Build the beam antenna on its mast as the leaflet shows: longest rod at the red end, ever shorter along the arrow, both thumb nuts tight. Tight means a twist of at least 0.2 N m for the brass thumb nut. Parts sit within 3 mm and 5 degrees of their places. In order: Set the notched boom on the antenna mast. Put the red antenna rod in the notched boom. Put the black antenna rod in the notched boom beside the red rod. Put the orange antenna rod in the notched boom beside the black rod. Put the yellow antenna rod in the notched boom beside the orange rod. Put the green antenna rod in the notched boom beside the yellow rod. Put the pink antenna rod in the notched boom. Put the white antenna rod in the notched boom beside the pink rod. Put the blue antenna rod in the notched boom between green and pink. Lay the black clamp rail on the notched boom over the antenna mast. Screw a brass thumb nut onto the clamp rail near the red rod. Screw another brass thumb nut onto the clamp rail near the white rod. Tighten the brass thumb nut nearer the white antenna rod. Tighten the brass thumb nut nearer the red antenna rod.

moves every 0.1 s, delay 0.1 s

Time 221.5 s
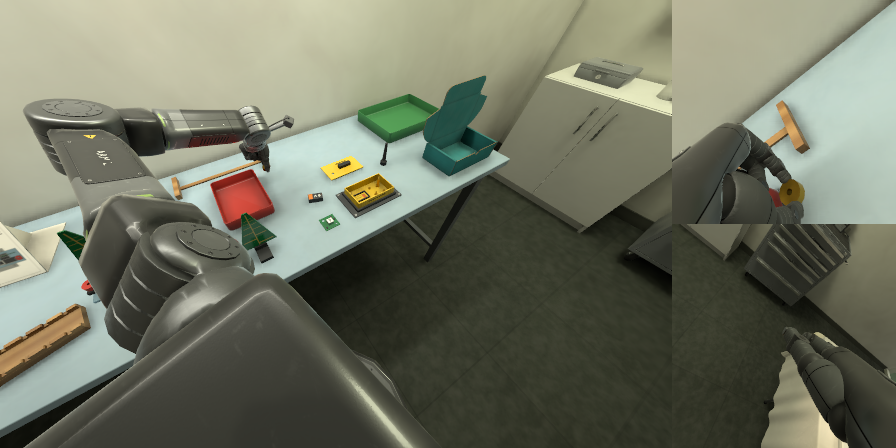C552 R633553198499599490593505537029t556604575i527643597m504653602r482644597l460623585e590544130 L433616410500600500551500414010t515471624i515437625m506456567r490460560l479460554e400543329 E545550

L528447486500506500500t501488497m500500497l500499498
L530447485500507500500m500499498r499499498
L531447485499507500500
L530448485499507500500
L529450485499506500500m500499499r500498499l500499499
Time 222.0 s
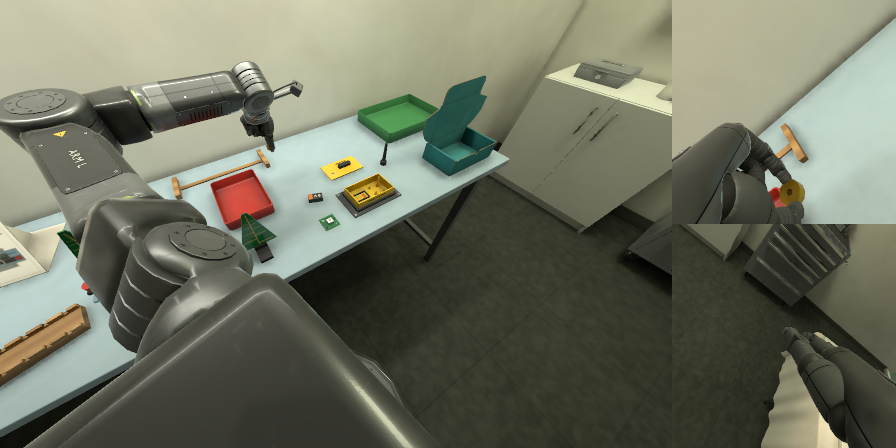C552 R633553198499599490593505537029t556604575i527643597m504653602r482644597l460623585e589544130 L445591404500600500543500410010t515472624i515437625m506455563r490459557l478459552e398539326 E545550

L527453487500506500500
L525459488500505500500
L521465490500504500500
L518470492499504500500
L515475494
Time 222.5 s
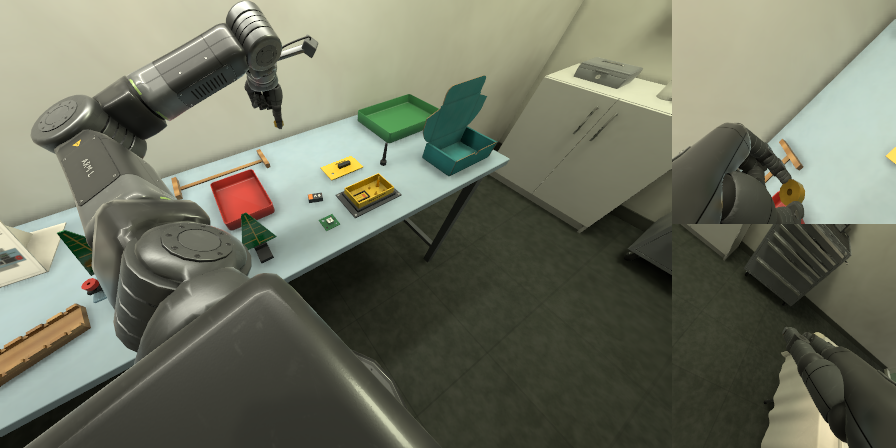C552 R633553198499599490593505537029t556604575i527643597m504653602r482644597l460623585e589544130 L457570397500600500535500406011t515472624i515437625m506455562r490457556l478458551e403545331 E545550

L512481495499502500500
L508487497500502500500
L504493499
hold
hold
